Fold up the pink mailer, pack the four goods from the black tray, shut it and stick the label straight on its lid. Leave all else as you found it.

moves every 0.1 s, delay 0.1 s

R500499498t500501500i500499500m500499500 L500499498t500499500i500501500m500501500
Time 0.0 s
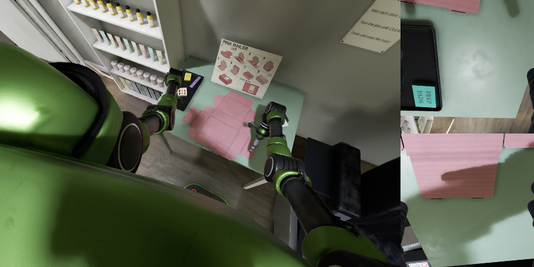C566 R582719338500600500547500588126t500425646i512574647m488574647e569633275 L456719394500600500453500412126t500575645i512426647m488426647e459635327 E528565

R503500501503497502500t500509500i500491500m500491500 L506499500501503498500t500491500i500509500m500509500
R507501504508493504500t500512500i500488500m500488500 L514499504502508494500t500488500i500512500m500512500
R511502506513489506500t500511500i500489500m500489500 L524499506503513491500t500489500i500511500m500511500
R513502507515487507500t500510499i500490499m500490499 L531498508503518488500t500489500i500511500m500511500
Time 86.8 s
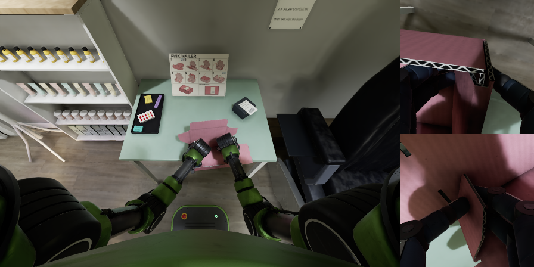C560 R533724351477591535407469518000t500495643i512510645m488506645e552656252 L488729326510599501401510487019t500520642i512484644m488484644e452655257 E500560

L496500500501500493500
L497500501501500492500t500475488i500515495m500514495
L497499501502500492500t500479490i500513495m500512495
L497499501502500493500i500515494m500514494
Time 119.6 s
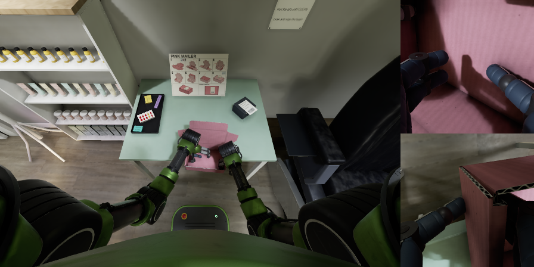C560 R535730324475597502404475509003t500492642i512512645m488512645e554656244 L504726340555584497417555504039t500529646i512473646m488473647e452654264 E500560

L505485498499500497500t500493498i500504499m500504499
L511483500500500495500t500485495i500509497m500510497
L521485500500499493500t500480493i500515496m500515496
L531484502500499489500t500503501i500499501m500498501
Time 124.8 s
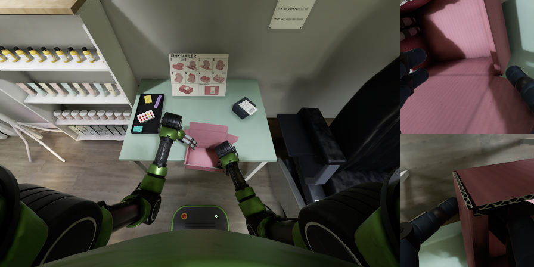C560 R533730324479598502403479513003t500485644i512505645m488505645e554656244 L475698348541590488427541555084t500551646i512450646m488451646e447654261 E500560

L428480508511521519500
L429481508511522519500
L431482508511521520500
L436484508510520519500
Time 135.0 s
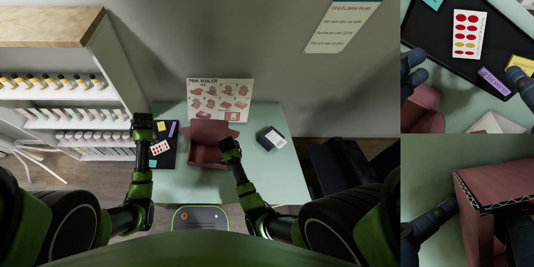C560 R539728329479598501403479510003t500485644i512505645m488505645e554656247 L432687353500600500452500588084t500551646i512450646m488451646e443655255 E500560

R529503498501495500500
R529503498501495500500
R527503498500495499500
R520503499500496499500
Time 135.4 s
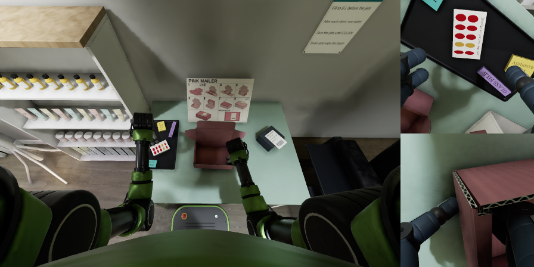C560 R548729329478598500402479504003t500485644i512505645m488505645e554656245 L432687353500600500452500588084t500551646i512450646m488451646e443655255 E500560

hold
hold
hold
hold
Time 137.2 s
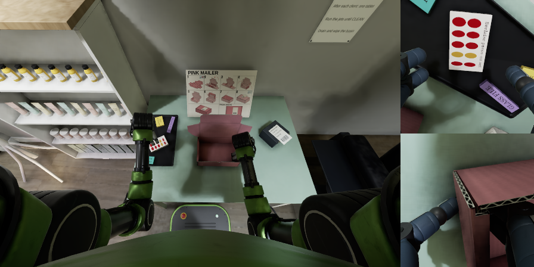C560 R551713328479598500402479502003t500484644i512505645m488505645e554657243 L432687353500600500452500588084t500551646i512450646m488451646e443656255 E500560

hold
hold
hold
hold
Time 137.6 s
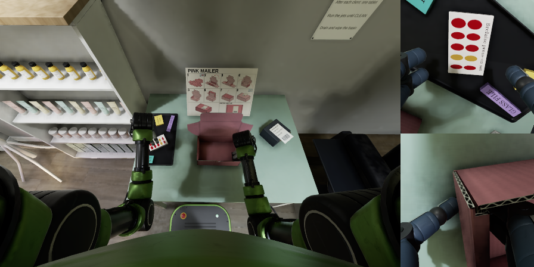C560 R551710328479598499402479502003t500484644i512505645m488505645e554656243 L432687353500600500452500588084t500551646i512450646m488451646e443655255 E500560

R501499500501500499500t500517493i500486493m500485492 L502504501
R502497501501499498500t500503499i500497499m500497499 L504508503
R500495500501499495500t500499500i500501500m500501500 L504508503
R497493501501500494500t500498500i500503500m500502500
R496484503t500497500i500503500m500503500
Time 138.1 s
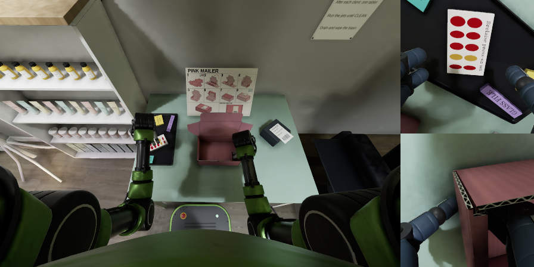C560 R551710329481598500402481501006t500483644i512506646m488506646e554656243 L433689354500600499452500588084t500551646i512450646m488451646e443655256 E500560

R496473506500500498500t500494500i500509500m500509500
R497464508500500500500t500490501i500514501m500514501
R497460509500500502500t500493501
R497463508t500498501
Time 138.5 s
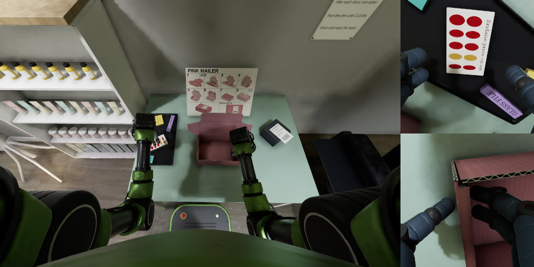C560 R550702331485599501401485502024t500475645i512516646m488516646e554656247 L433690355500600500452500588084t500551646i512450646m488451646e443655256 E500560

R499469507500500503500t500503500
R504482505500500510500t500504500
R510492505500500518500i500501500m500501500
R516500505500500525500
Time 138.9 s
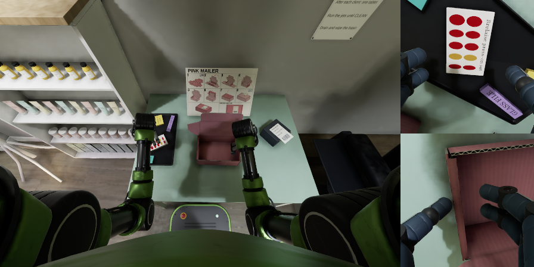C560 R550693333481598501402481502028t500476645i512521647m488521647e553656250 L433690355500600500452500588084t500551646i512450646m488451646e444655256 E500560

R519505505501500530500
R520507504501500532500
R519508504501500532500
R514509503501500523500
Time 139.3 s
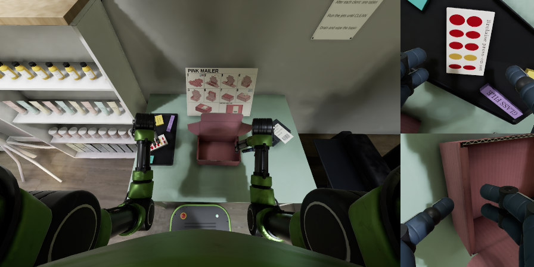C560 R555694335449586500414449502028t500477645i512522647m488522647e555656252 L433690355500600500452500588084t500551646i512450646m488451646e443655256 E500560

R509511501501500513500
R503514500
R501515499
R500513498
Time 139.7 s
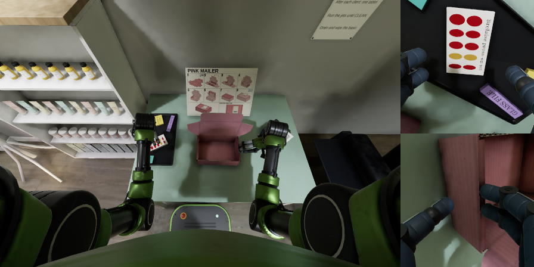C560 R557697336435576501424435501029t500477645i512524647m488524647e556656253 L433690355500600500452500588084t500551646i512450646m488451646e443655256 E500560

R499512498
Ri500495500m500495500
R498508498i500492499m500493499
R497498498i500490499m500491499
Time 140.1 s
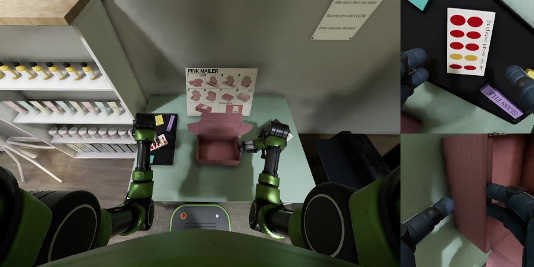C560 R558698337434575501425434500034t500477645i512529647m488528647e557656254 L433690355500600500452500588084t500551646i512450646m488451646e443655257 E500560

R498487498i500489499m500489499
R499479498500500498500i500488498m500489499
R503476498m500491499
R509479498502500499500i500499500m500499500
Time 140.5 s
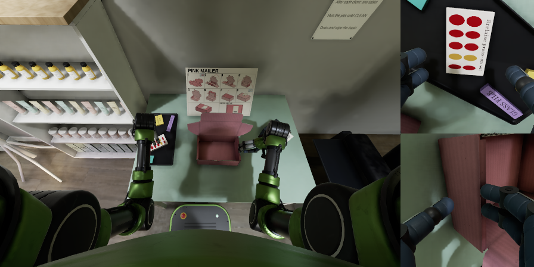C560 R557696336435576501424435501026t500477645i512520646m488520646e557656253 L433690355500600499452500588084t500551646i512450646m488451646e443655256 E500560

R516485497502500499500i500504501m500503500
R526491497503500499500m500505500
R534495498503500499500
R537496498504500499500
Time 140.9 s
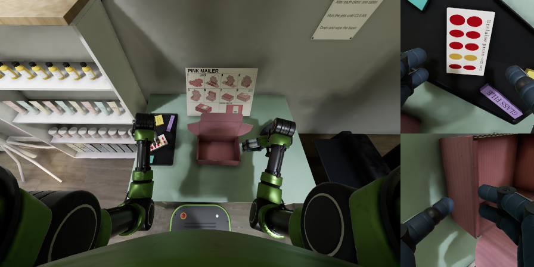C560 R563690335436577503423436499026t500477645i512521646m488521646e558655254 L433690355500600500452500588084t500551646i512450646m488451646e443655256 E500560

R535495497504500499500i500501500
R525495497
hold
hold
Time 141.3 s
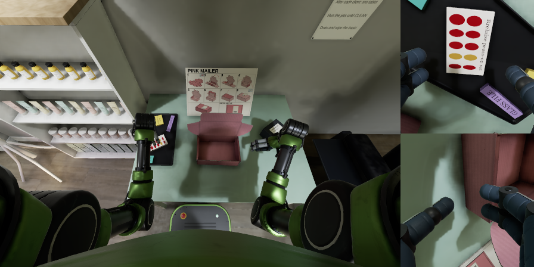C560 R572689335436577506423436497027t500477645i512522646m488522646e559655255 L433690354500600500452500588084t500551646i512450646m488451646e443655256 E500560

hold
hold
L499514499
L499527499
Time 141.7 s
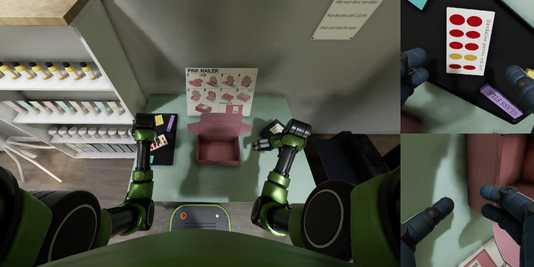C560 R574689335437577506423437497028t500477645i512522646m488522646e559655255 L433690355500600500452500588084t500551646i512450646m488451646e443655256 E500560

L499539499
L499541499
L500537499
L500531499
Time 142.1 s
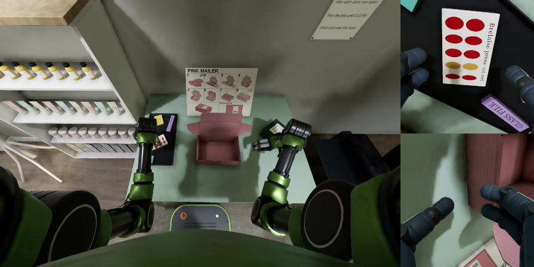C560 R574689335437577506423437497028t500477645i512522646m488522646e559655255 L433699355500600499452501588084t500551646i512450646m488451646e443656254 E500560

L500526499
L500522499
L500515499
hold
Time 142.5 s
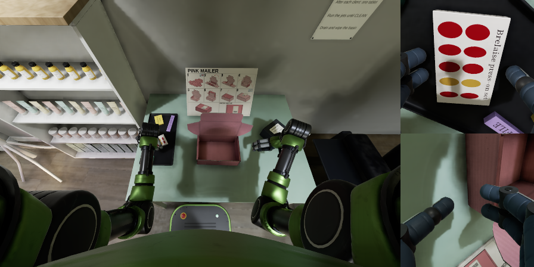C560 R574689335437577506423437497028t500477645i512522646m488522646e559655255 L433709355500600499452501588084t500551646i512450646m488451646e443656253 E500560

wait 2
Li500501500
hold
Lt500497499i500505500m500505500
Lt500489499i500513500m500513500
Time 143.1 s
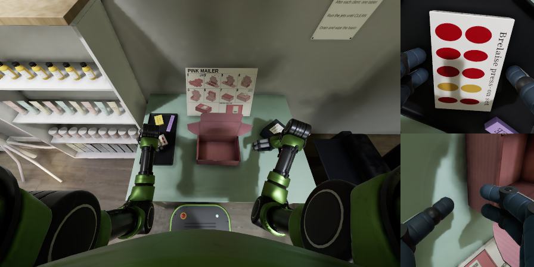C560 R574689335437577506423437497028t500477645i512522646m488522646e559655256 L433711355500600500452500588084t500551646i512450646m488450646e443656253 E500560

Lt500488500
Lt500496500i500504500m500504500
Lt500490499i500508500m500508500
Lt500483498i500512499m500513499
Lt500482498i500514499m500515499
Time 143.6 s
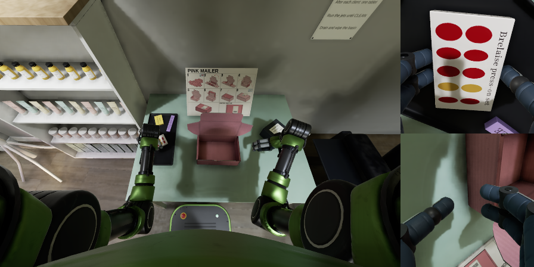C560 R574689335437577506423437497028t500477645i512522646m488522646e559655256 L433711355500600499452501588066t500541645i512458646m488458646e443656253 E500560

Lt500482497i500516498m500517498
Li500517498
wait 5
L499500499
L499492499
L499483499
L500474499
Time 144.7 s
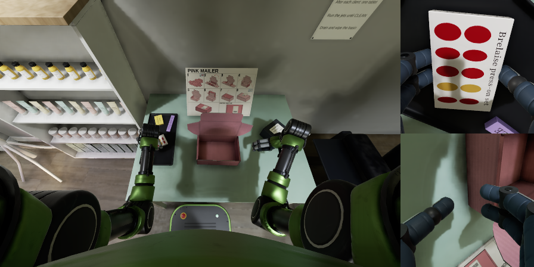C560 R574689335437577506423437497028t500477645i512522646m488522646e559655255 L433710355500600499452501588064t500540645i512459646m488459646e443656253 E500560

R500499499 L500470499
L500470499
L500472499
L500480499
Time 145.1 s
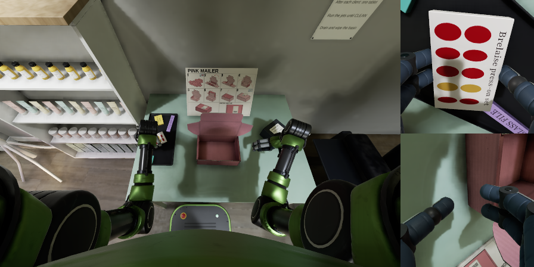C560 R574689335437577506423437497028t500477645i512522646m488522646e559655256 L433700355500600500452500588064t500540645i512459646m488459646e443656254 E500560

hold
hold
hold
hold
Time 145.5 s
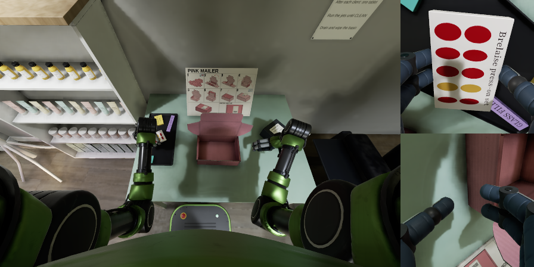C560 R574689335437577506423437497028t500477645i512522646m488522646e559655255 L433697355500600500452500588064t500540645i512459646m488459646e443656254 E500560

L512495494501501499500
L526491488502502499500
L543488482502504498500
L554486478502506498500
L562486477502508498500
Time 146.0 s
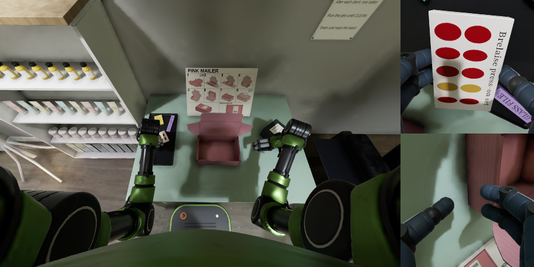C560 R574689335437577506423437497028t500477645i512522646m488522646e559655255 L442695351501600501454499589064t500540645i512459646m488459646e444656249 E500560

L566487477502509498500
L569489478502509498500
L570490479501510498500
L571491481501510499500
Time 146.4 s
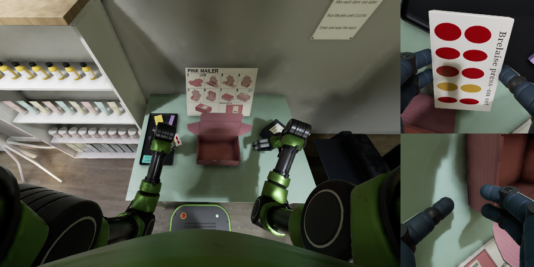C560 R574689335437577506423437497028t500477645i512522646m488522646e559655256 L463691345502600504463497593064t500540645i512459646m488459646e444656246 E500560

L572492483500510499500
L573494485500511500500
L573495487499511500500
L573497489499512500500
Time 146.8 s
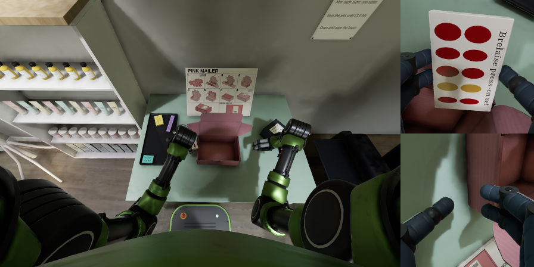C560 R574689335437577506423437497028t500477645i512522646m488522646e559655256 L486689340503600504473497596064t500540645i512459646m488459646e447656250 E500560

L573497491499512500500
L571500494499513501500
L567503497498513501500
L557507500498513501500
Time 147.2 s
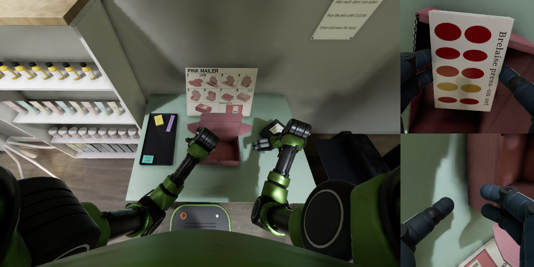C560 R574689335437577506423437497028t500477645i512522646m488522646e559655256 L506688338502600503485498599064t500540645i512459646m488459646e453655255 E500560

L546510502498512501500
L531514503499509501500
L518518503499506501500
L508528501
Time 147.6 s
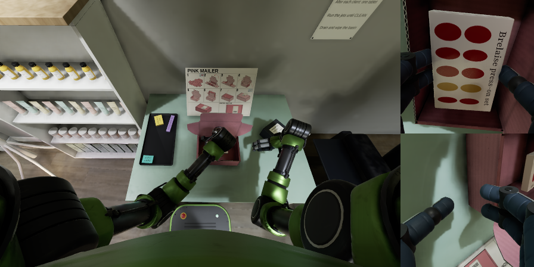C560 R574689335437577506423437497028t500477645i512522646m488522646e559655255 L522691338500600500498500600064t500540645i512459646m488459646e461653261 E500560

L503535500
L500540499
L499539499
L499533499
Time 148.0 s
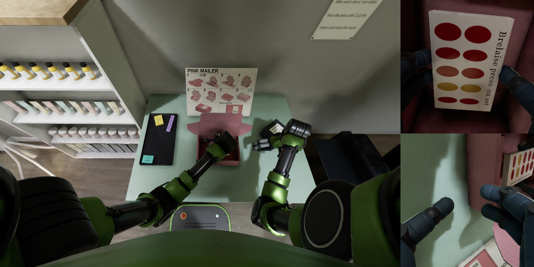C560 R574689335437577506423437497028t500477645i512522646m488522646e559655255 L524703339499600500501500600064t500540645i512459646m488459646e462653262 E500560

L499525499
L499515499
hold
hold
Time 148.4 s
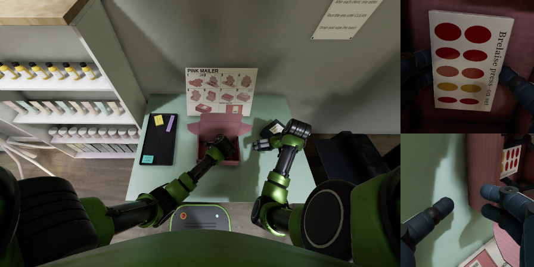C560 R574689335437577506423437497028t500477645i512522646m488522646e559655255 L524711339499600500500500600064t500540645i512459646m488459646e462653262 E500560

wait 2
Lt500491499i500508499m500509499
Lt500501500i500501500m500501500
Lt500501500i500498500m500498500
Lt500502500i500497500m500497500
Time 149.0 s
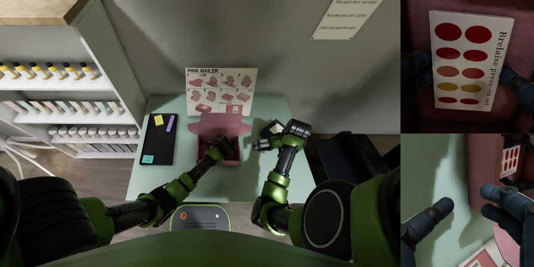C560 R574689335437577506423437497028t500477645i512522646m488522646e559655256 L524711339500600499501501600066t500541645i512459646m488459646e462653262 E500560

Lt500503500i500496500m500496500
Lt500506500i500493500m500493500
Lt500507501i500492501m500492501
Li500492501m500492501
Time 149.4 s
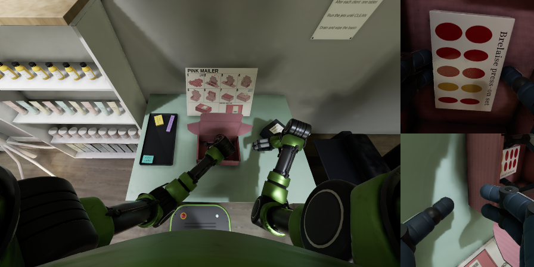C560 R574689335437577506423437497028t500477645i512522646m488522646e559655256 L524711339500600500501500600076t500548645i512454646m488455646e462653262 E500560

Lt500502501
Lt500499500i500495500m500495500
Li500498500m500498500
Lt500495500i500504500m500504500
L498494498t500489500i500510500m500511500
L498481498t500484499i500515500m500515500
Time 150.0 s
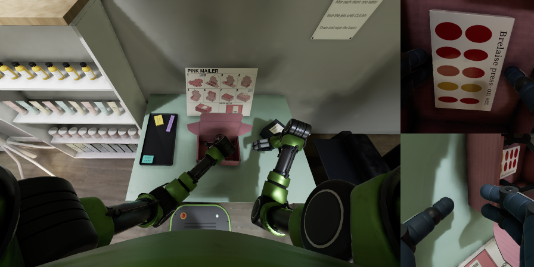C560 R574689335437577506423437497028t500477645i512522646m488522646e559655256 L524711339500600499500501600079t500548646i512452647m488452647e462653262 E500560

L499466499t500488499i500509500m500509500
L499455499t500508500i500494500m500494500
L499454499500499499500t500509500i500493500m500492500
L498459498499497497500t500510500i500492500m500492500
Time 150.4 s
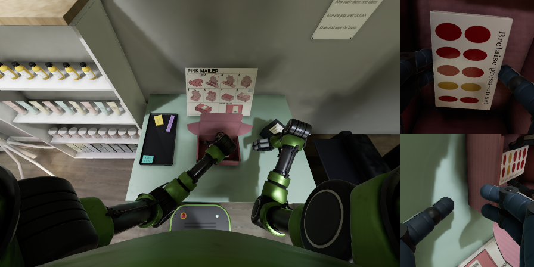C560 R574689335437577506423437497028t500477645i512522646m488522646e559655255 L524701339500600500500500600071t500544646i512456647m488456647e462653262 E500560

L495465495497490492500t500504500i500497500m500497500
L489469491494479483500t500499500i500500499m500501500
L482471489491468476500t500498500i500501500
L476473489489461471500i500501500
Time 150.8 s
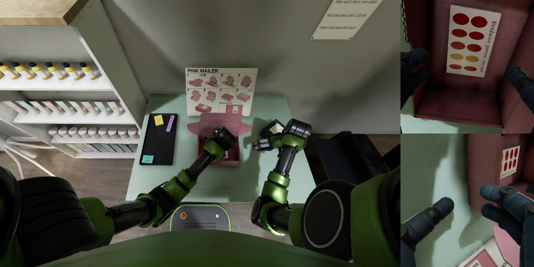C560 R574689335436577506423437497028t500477645i512522646m488522646e559655255 L522690337511599497487504599081t500550646i512452647m488452647e458653260 E500560

L472475491488457470500
L468478495488455469500
L465481498488454470500
L462483501488453471500
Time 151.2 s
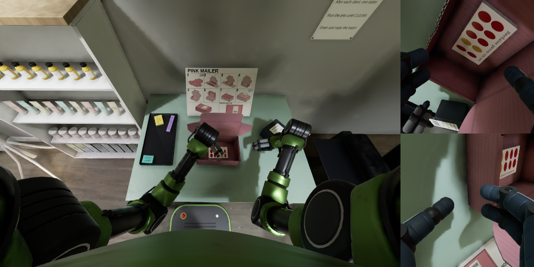C560 R574689335436577506423437497028t500477645i512522646m488522646e559655256 L515682335545589499449527582079t500549646i512452647m488453647e450655254 E500560

L460485504488453472500
L459487507488452473500
L458489509488452474500
L458491511487451474500
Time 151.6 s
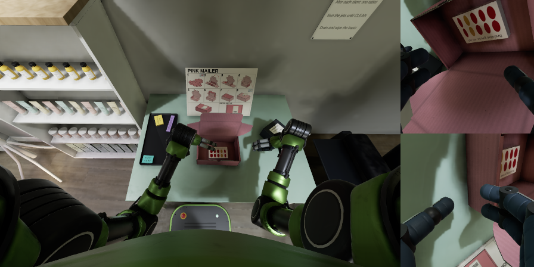C560 R574689335437577506423437497028t500477645i512522646m488522646e559655256 L503677337566573518428555543079t500549646i512452647m488453647e444656245 E500560

L458493513487451475500
L458494515487451476500
L459495516486450477500
L459497518485450477500
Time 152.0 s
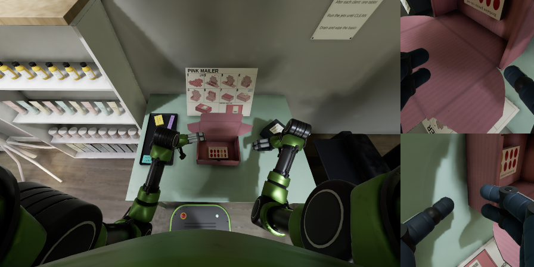C560 R574689335437577506423437497028t500477645i512522646m488522646e559655256 L492675341569560542434575502079t500549646i512452647m488453647e442656239 E500560

L460498520485450477500
L460499521485450478500
L461500523484450479500
L462501524483450480500
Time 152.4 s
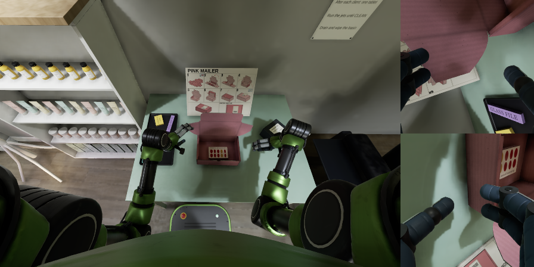C560 R574689335437577506423437497028t500477645i512522646m488522646e559655256 L477674349549553569471585456079t500549646i512452647m488453647e442656238 E500560

L463502526482450480500
L464503528481450480500
L464504530481450480500
L465506531480450480500
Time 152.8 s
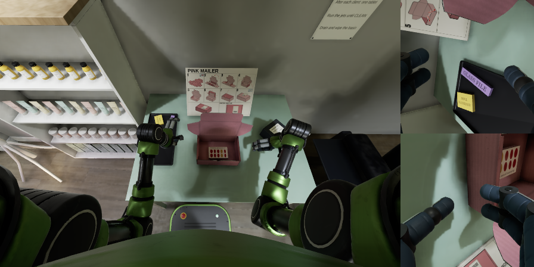C560 R574689335437577506423437497028t500477645i512522646m488522646e559655256 L465675358521560578520575437079t500549646i512452647m488453647e444656246 E500560

L465507533479450481500
L465508534478451481500
L465509536478452481500
L465511537477452481500
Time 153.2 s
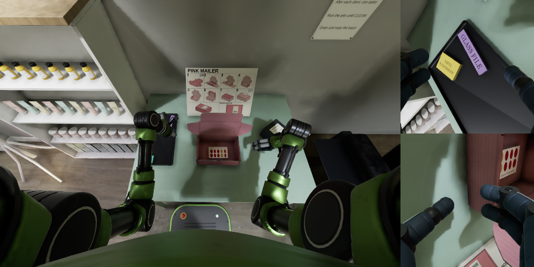C560 R574689335437577506423437497028t500477645i512522646m488522646e559655256 L453677369495575566566552446079t500549646i512452647m488453647e443654262 E500560

L465512539476452480500
L465513540475453480500
L465515542474454480500
L465517543474454480500
